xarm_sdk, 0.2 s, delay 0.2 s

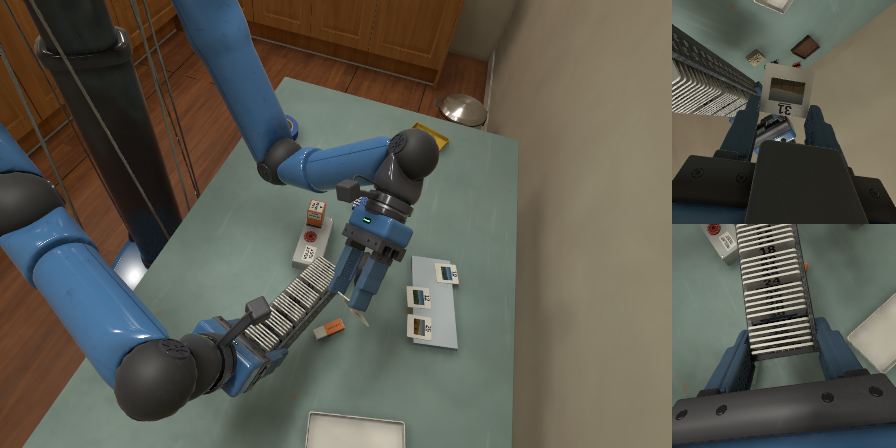R 590 170 169, -30 53 -79, 87 49 0, 62. L 593 304 249, 52 -61 -60, 80 12 58, 49. Base. Camera 822 127 773, -53 31 -79, 38 92 11
right.set_servo_cartesian([590.3, 170.4, 169.0, -179.6, -37.7, 119.2])
right.set_gripper_position(556)
left.set_servo_cartesian([593.4, 304.2, 249.2, 135.7, 33.6, 70.5])
left.set_gripper_position(444)
base.move(0.0, 0.0, 0.0)

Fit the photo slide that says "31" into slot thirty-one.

right.set_servo_cartesian([590.2, 170.3, 169.8, -179.7, -38.1, 119.2])
right.set_gripper_position(468)
left.set_servo_cartesian([580.7, 207.0, 277.3, 170.6, 59.5, 110.0])
left.set_gripper_position(393)
base.move(-0.1, 0.1, 0.0)
